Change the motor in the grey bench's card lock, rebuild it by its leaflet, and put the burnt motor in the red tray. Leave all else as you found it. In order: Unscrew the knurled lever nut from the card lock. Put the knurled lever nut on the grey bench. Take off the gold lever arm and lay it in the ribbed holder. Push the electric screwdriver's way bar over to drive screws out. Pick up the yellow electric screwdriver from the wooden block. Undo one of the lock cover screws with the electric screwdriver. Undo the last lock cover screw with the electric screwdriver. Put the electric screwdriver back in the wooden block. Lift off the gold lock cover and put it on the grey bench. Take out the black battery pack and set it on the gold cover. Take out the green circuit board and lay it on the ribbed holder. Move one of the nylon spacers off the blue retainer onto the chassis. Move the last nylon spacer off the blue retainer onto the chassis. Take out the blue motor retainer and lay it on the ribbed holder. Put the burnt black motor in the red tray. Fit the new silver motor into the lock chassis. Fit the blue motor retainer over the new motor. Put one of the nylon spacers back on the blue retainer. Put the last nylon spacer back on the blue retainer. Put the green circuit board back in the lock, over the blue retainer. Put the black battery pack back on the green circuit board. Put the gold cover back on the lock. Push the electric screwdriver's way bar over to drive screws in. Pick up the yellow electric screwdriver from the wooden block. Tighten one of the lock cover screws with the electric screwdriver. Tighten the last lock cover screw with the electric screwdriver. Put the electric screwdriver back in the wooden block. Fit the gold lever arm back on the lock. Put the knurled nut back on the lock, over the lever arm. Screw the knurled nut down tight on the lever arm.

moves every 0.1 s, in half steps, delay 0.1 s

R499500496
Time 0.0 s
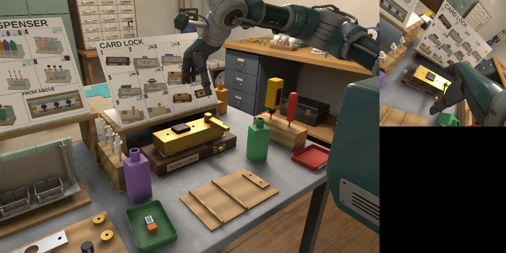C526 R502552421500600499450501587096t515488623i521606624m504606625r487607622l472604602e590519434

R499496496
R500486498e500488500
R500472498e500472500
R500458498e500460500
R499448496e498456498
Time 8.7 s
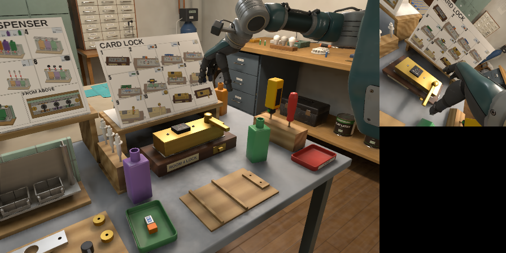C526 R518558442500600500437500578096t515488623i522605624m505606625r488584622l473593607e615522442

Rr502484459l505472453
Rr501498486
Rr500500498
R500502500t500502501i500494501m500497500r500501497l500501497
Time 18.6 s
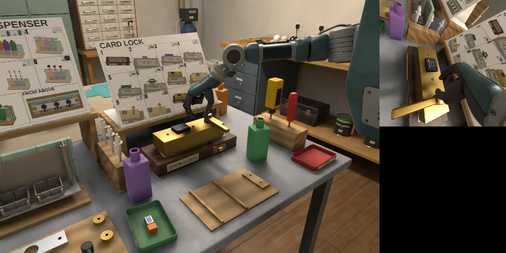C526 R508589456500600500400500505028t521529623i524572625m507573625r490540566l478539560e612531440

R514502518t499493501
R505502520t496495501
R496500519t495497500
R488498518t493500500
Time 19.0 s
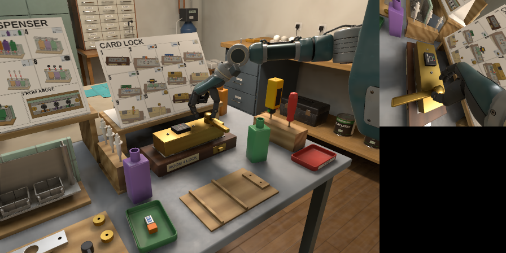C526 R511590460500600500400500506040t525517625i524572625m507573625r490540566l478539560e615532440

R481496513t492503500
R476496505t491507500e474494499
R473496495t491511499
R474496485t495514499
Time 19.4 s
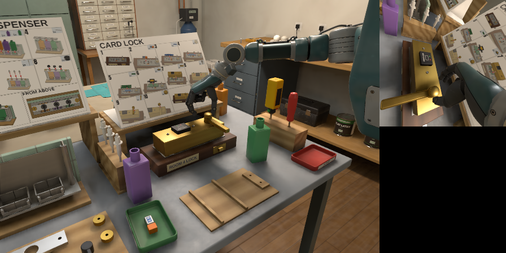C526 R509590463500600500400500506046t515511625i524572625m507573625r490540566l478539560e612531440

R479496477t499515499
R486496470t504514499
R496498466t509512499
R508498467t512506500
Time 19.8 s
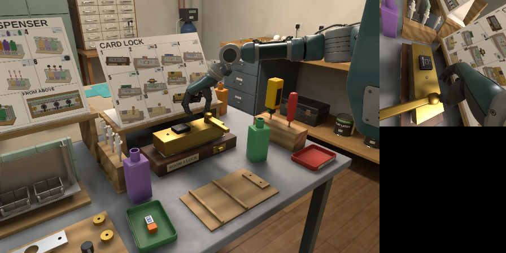C526 R505589460500600500400500505030t504527623i524572625m507573625r490540566l478539560e609531440

R519502475t512499501
R525502489t509494501
R526502501t505491502
R521502509t502488502
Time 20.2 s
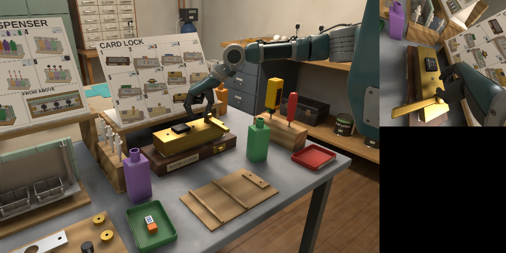C526 R508589456500600500400500505023t520534622i524572625m507573625r490540566l478539560e612531440

R516502516t497486503
R509502521t493486502
R501502526t491487502
R491502525t490492501
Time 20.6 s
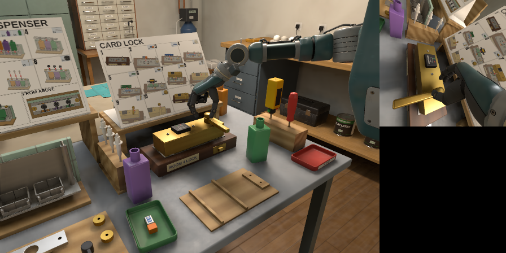C526 R511589459500600499400500506038t525519625i524572625m507573625r490540566l478539560e615531440

R482500516t489499500
R476498501t492503499
R475496493t494506499
R480496484t498508499
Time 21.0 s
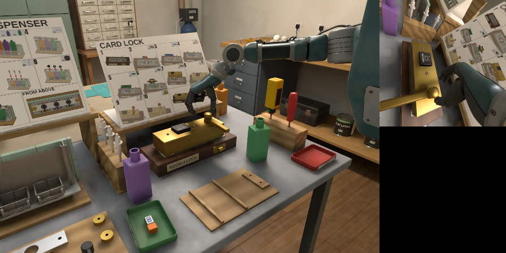C526 R508590462500600499400500506045t511512625i524572625m507573625r490540566l478539560e611532440

R483498478t502509500e488494500
R490498473t506510500
R498496468t510511500
R506498467t514510500
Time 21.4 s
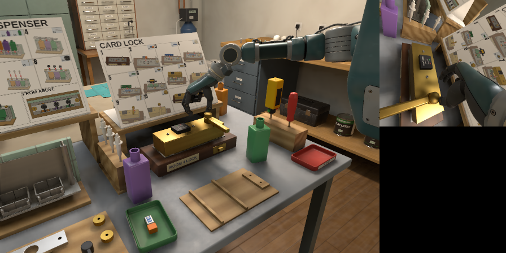C526 R506589461500600500400500506039t501518623i524572625m507573625r490540566l478539560e609530440

R512500466t518508501
R519502473t520503502
R526504482t520494503
R529504502t515487503
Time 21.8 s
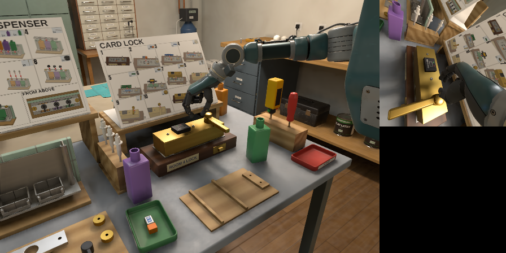C526 R507589456500600500400500504022t516535622i524572625m507573625r490540566l478539560e612530441

R520504517t507487502
R511502519t502489501
Rt500491501
Rt497495501
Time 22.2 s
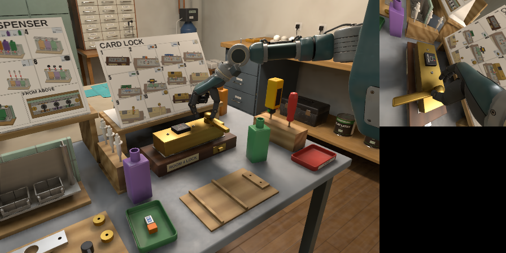C526 R512589459500600500400500506037t527520624i524572625m507573625r490540566l478539560e615531440

Rt492498500
Rt490503500
R496498503
R493498511t493505499
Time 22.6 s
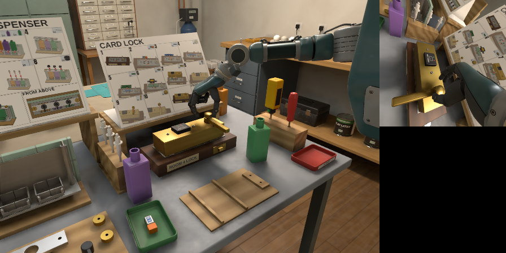C526 R511589459500600500400500506040t520517625i524572625m507573625r490540566l478539560e615531441

R486498514t494506499
R479498513t494508499
R474496505t495510499
R473496495t499511499
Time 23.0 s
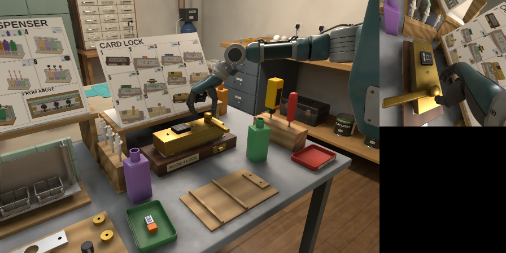C526 R509590463500600500400500506041t512516624i524572625m507573625r490540566l478539560e612531440

R478496485t502510499
R483496476t505508499
R490498469t507506500
R500500468t509502500
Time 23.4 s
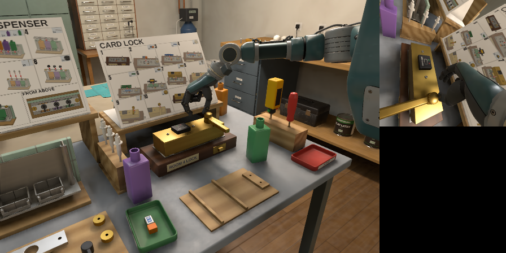C526 R505589461500600500400500506030t508527623i524572625m507573625r490540566l478539560e609531440

R512502472t509497501
R522502481t507493502e521496503
R523502489t504491502
R524502501t501489502
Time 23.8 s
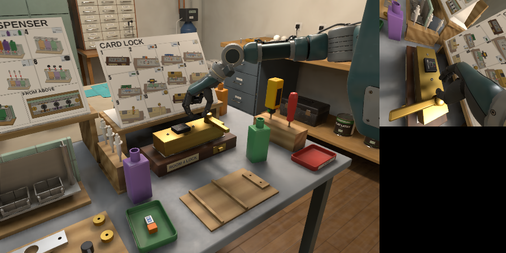C526 R507589456500600500400500505025t519532623i524572625m507573625r490540566l478539560e611531440

R521502509t498488502
R518502518t495487502
R509502521t493490501
R499500524t490494500
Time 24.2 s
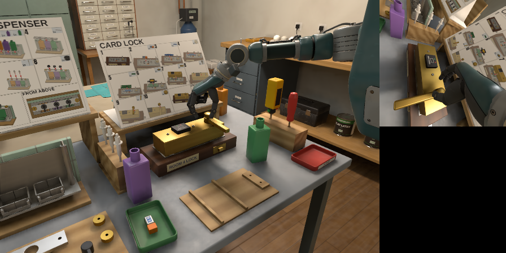C526 R511589458500600500400500506038t522519625i524572625m507573625r490540566l478539560e615530441

R488498520t491499499
R481498511t494502499
R478498501t497504500
R477498493t500506500
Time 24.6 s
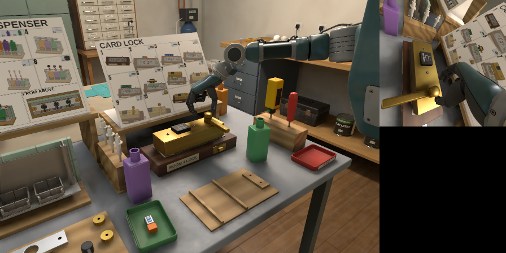C526 R509589462500600500400500506043t511514624i524572625m507573625r490540566l478539560e612531440

R480498486t502508500
R483498478t505510500
R488498471t508511500
R496498466t512512500
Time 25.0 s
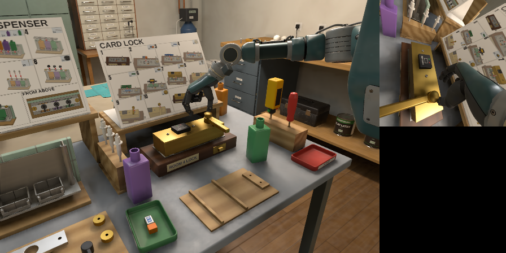C526 R506589461500600500400500506042t504515624i524572625m507573625r490540566l478539560e609531440

R505498465t516511500
R514500466t520508500
R523502475t520498501
R530504496t511493501e523496503
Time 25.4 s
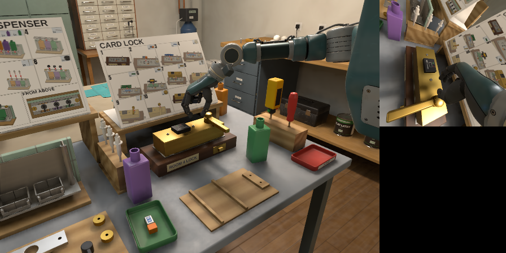C526 R506589456500600500400500505026t518531623i524572625m507573625r490540566l478539560e611531440

R522502511t499493501
R512500517t493494501
R505500520t491494501
R499500524t489495501
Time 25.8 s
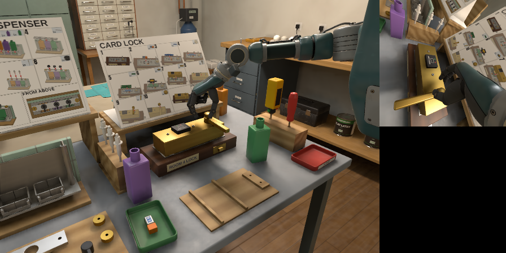C526 R511589458500600500400500506033t525524624i524572625m507573625r490540566l478539560e615530441

R491500523t487498500
R480498517t487504500
R474498505t491507499
R473496493t496508499
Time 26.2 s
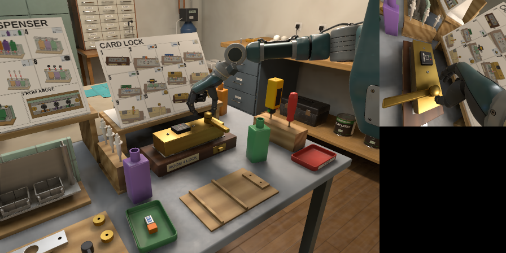C526 R509589463500600500400500506040t511517625i524572625m507573625r490540566l478539560e613530440

R480498484t500506499
R485498478t504506500
R492500473t507504500
R500500470t510503501
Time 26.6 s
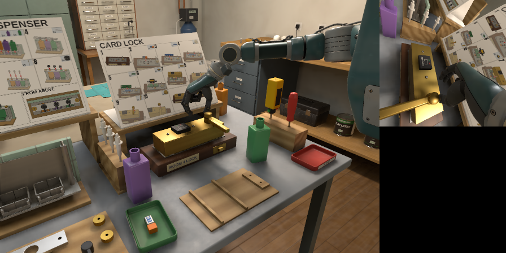C526 R505589461500600500400500506034t504523623i524572625m507573625r490540566l478539560e609530440

R510500470t513500501
R521502475t513495502
R526506486t511490502
R528506498t507488502
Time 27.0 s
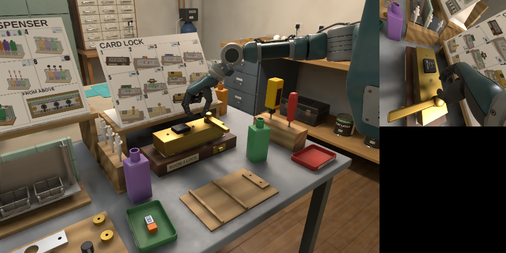C526 R506588456500600500400500505026t517531623i524572625m507573625r490540566l478539560e611530440

R524504511t502487502
R516502516t498490501
R518498514t495494501
R525492503t494498500e525492503
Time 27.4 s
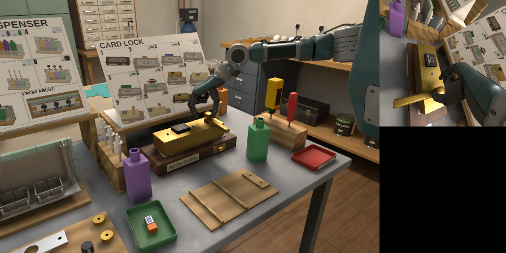C526 R511589459500600500400500506040t522517625i524572625m507573625r490540566l478539560e615531440

R524492495t495502500e525492503
R513496494t497504499e512494502
Rt498504499
Rt499503500
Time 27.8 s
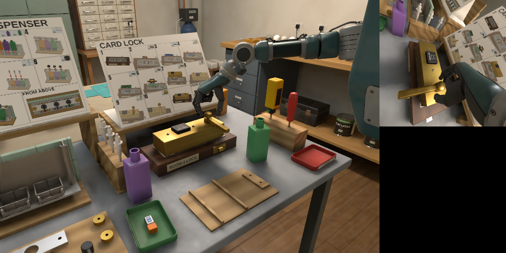C526 R515588459500600500400500506038t516519624i524572625m507573625r490540566l478539560e619529441

Rt499500500m500499500
Rt500505500i500495500m500494500
Rt500511500i500490500m500489500
Rt500503500i499499500m500499500
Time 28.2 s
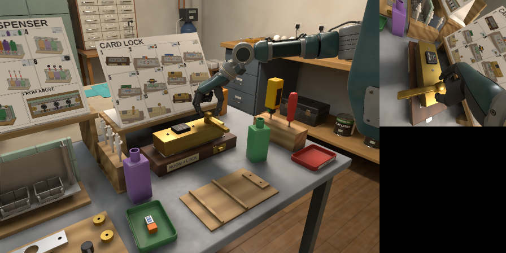C526 R515588459500600500400500506032t515522624i524569625m507569625r490540566l478539560e619529441

R500498498t500508498i499498499m500498498r500500499l501500498
Rt501511497i499497499m499496497r500500497
Rt501517495i499491498m499490497l501501497
R500498498500488500500r500500497
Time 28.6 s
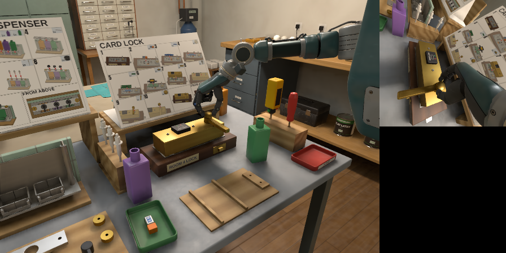C526 R515588459500600500400500506021t515530623i523566625m506567624r490540564l479539558e619529441

R500498498500468500500t501513496r500500497l501500497
R500498500502446500500l500500498
R500498500502426500500r500500497l500500498
R498496502500418500500r500500497l500500498
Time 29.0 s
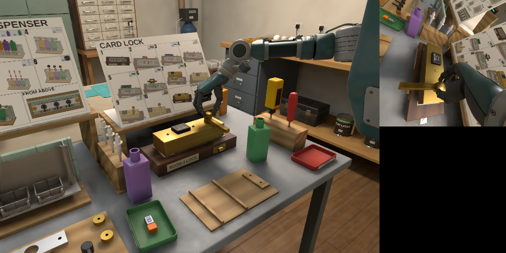C526 R515588459500600500402500479019t517531623i523565625m506566625r490540561l479539555e616531441

R498496502500420500500
R498492500500438500500t498512496i499492498r500501498l500501498
R500490500502466500500
R500486500
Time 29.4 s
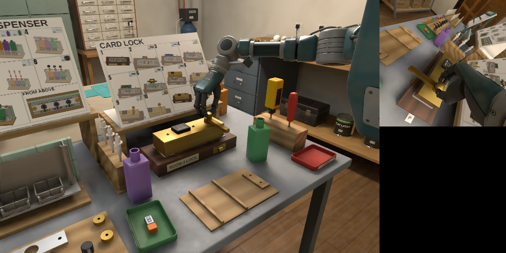C526 R515588459500600499424499435019t517531623i524566625m506565625r490540558l479540553e603532438

R500480500t497512496r500501499l500501499
R500478500
R500482498t501505499r499501499l500501499
R500480498t502504500m500493497r499501499
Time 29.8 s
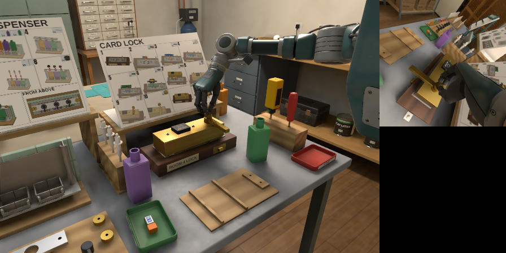C526 R515586459500600500426500433007t515541620i523562624m506564625r490541557l478541552e602531438

Rt502504500i500495499m500493497r499501499
Ri500497500r500501499
Rt499489504i501504502m501504503r500498510l501497508
Rt499493503m501503502r500498510
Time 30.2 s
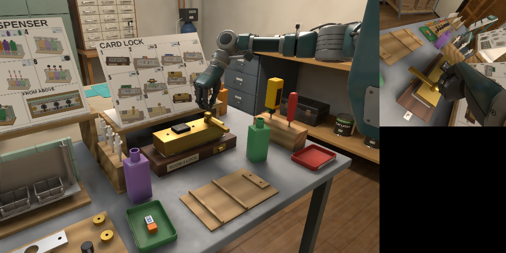C526 R515584459500600500425500433000t517544620i523557623m506557622r490542556l478542551e602530439

Rt499489504m501504503
R499498496500502500500t499492502i500505501m500505501r500500502
R499500494500514500500t500487501i500509501m500510501r500500501
R499502492500526500500t500488500i500510500m500511500
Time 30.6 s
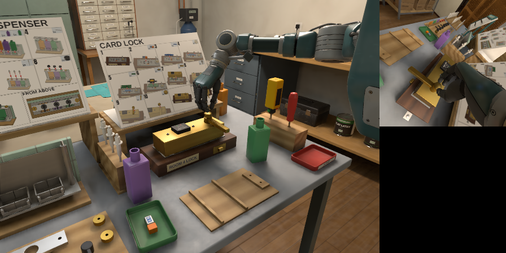C526 R515584459500600500425500434016t515532625i524563625m507563625r490540566l479539559e602530439

R501502494500534500500
R501500496500538500500
R499498496500538500500
R499498496500538500500
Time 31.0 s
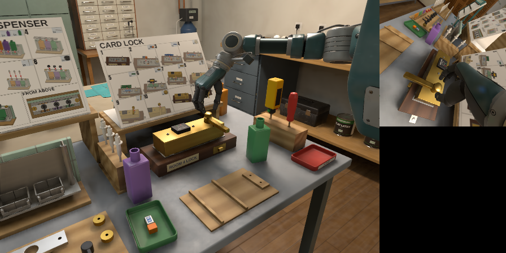C526 R515584459500600500411500455035t515522624i524572625m507572625r490540566l479539559e609532440

R499500494500540500500e531494504
R501504496500540500500
R499506496500538502500
R499510496500538502500
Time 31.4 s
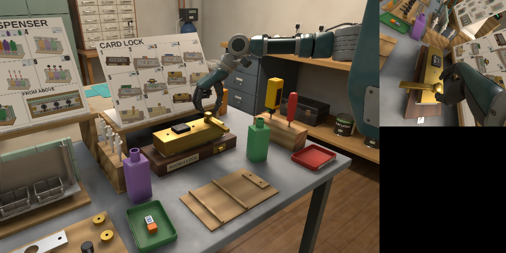C526 R515585459500600500402500481035t515522624i524572625m507572625r490540566l479539559e615531441

R499512496500536500500
R499512496500530500500
R499508496500518500500e502496502
R499508496
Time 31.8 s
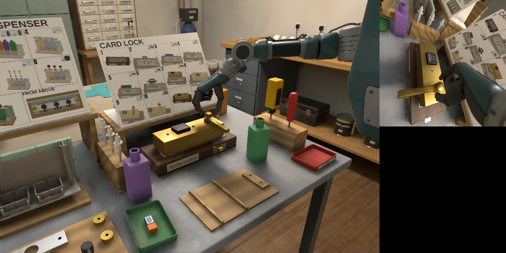C526 R515587459500600500400500505035t515522624i524572625m507572625r490540566l479539559e619531441

hold
hold
hold
R483502508
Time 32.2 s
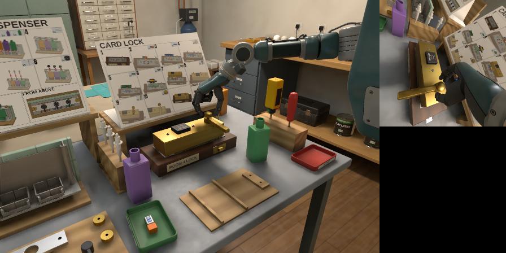C526 R515588459500600500400500506035t515522624i524572625m507572625r490540566l479539559e619530441

R466506517
R462506515
R471500508
R474496499t501507499
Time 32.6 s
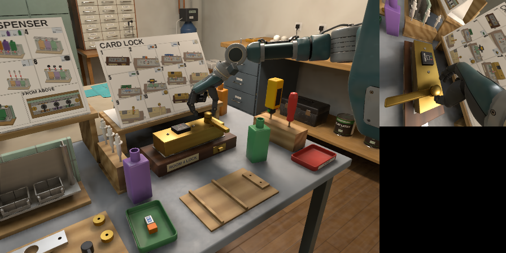C526 R510590462500600499400500506042t514515625i524572625m507572625r490540566l479539559e613531440

R475496491t501509499
R475496481t503511499
R482498472t506509499
R494498467t509506500
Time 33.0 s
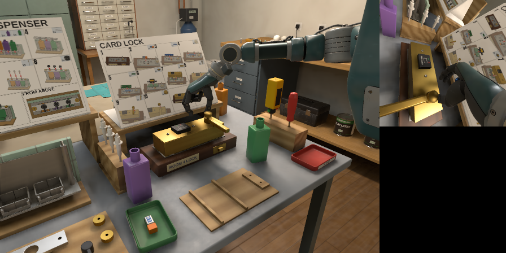C526 R505589462500600500400500505033t508523623i524572625m507572625r490540566l479539559e609531440

R508500469t510500501
R519500479t506497501
R522500487t503495501
R522502495t499494501
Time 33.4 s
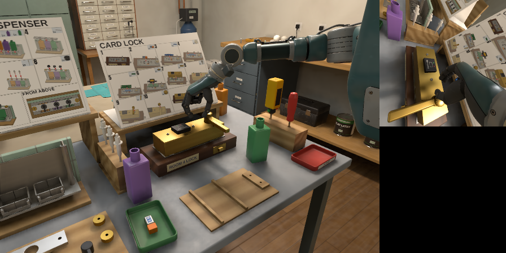C526 R507589456500600500400500505029t520528623i524572625m507572625r490540566l479539559e611531440

R521500503t497493501e515492504
R515500510t495494501e510494503
R512498517t494496501
R519496510t493499500
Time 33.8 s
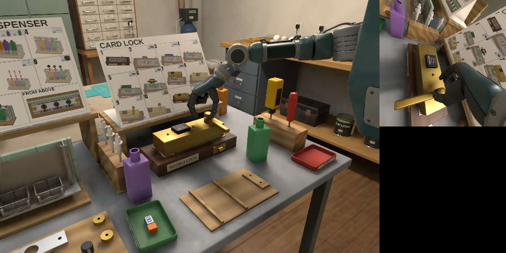C526 R511589458500600500400500506038t520519625i524572625m507572625r490540566l479539559e615530441

R526492501t494501500
R519492493t497502500
R507496495t500502500
R499498496
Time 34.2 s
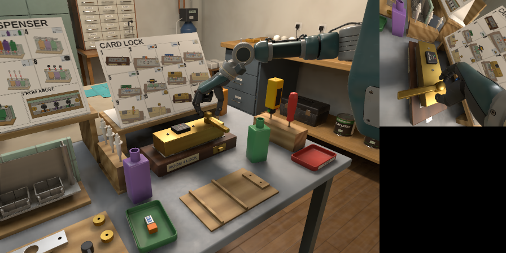C526 R515588459500600500400500506037t513520625i524572625m507572625r490540566l479539559e619530441

hold
Rt501505499i500498500m500497500
Rt501507499i500493500m500492500
R500500498t501506500i500490500m500490500
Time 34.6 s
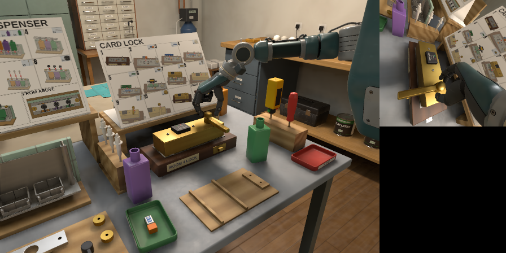C526 R515588459500600500400500506033t514523624i524571625m507571625r490540566l479539559e619530441

Ri500496500m500495500
Rt500503500i500498500m500501499
Rt500504500i500502500
R502500498500496500500t500502499i500499500m500497499
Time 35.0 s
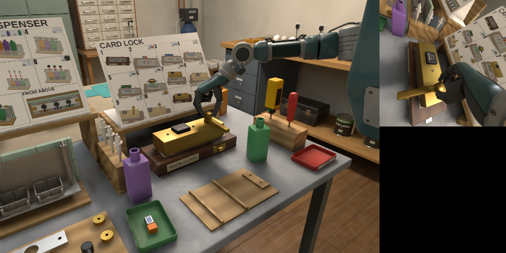C526 R515588459500600500400500506023t515528624i524565625m507567625r490540566l479539559e619530441

R500500498500480500500t501507498i499495499m499492499r500500498l500501499
R500498498502460500500t501510497i499492498m499490498r500500497l501500497
R500498498502438498500t501511497i499492498
R500498500500422498500t500513497i499492498m500491497r500500497l501500497
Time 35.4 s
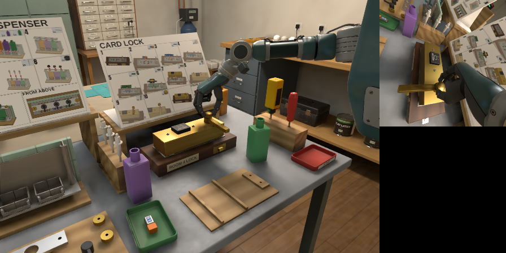C526 R515588459500600500401500486020t516530624i524564625m506565626r490540564l479539557e617531441

R498498500500418500500t500514496i499491497m500491496r500500497
R498496498500424502500l500500498
R500492498500448500500r500500497l500500498
R500488498i498493498l500501498
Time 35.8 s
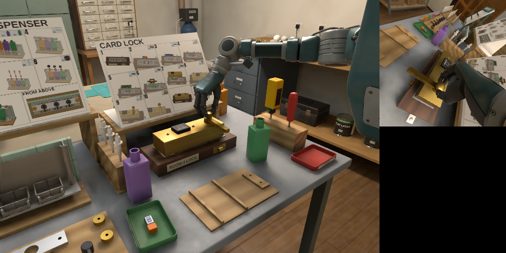C526 R515588459500600500422499437019t516530624i524563625m506564625r490540561l479539555e605533439

R502486498
R501486496502500500500t500515495r500501497l500501498
R500484498
R497486496
